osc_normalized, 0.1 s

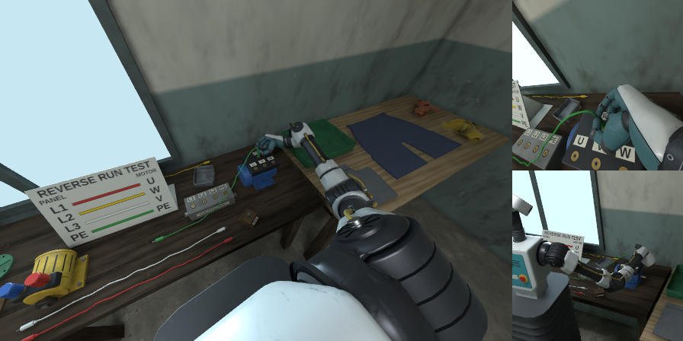R 549 -367 976, 9 82 -56, 99 -11 0, 0, tips 17 37 105, 19 55 107, 6 44 71, -10 40 63, -21 39 57. Base. Head -33 49. Camera 59 -48 1526, 55 -35 -76, -54 -84 0

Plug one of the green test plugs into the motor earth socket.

[-0.002, 0.003, -0.021, 0.000, 0.000, 0.000, 0.99, 0.002, -0.005, 0.006, 0.001, 0.008, 0.006, 0.000, 0.000, 0.000, 0.000, 0.000, 0.000, -0.002, 0.000, -0.007, 0.000, 0.000, 0.000, 0.000, 0.000]
